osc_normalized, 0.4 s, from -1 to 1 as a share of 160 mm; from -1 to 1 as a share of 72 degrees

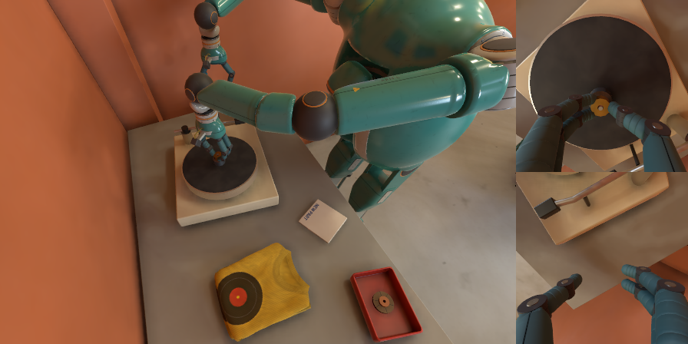R 421 -390 921, 0 -1 -100, 86 -51 0, 56, tips 0 -37 146, 12 36 147, -12 35 147. L 522 -92 872, 0 0 -100, 67 -74 0, 15, tips 0 16 144, 12 -15 146, -12 -15 146. Base. Camera 573 471 1447, -19 -60 -78, -93 37 -5

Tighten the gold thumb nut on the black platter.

[0.000, 0.000, 0.000, 0.000, 0.000, 0.000, 0.12, 0.000, 0.000, 0.000, 0.000, 0.000, 0.000, 0.000, 0.000, 0.000, -0.006, -0.006, -0.001, 0.006, -0.001, -0.645, 1.00, 0.000, 0.000, 0.000, 0.000, 0.000, 0.000, 0.000, 0.000, 0.000, 0.000, 0.000, 0.000]
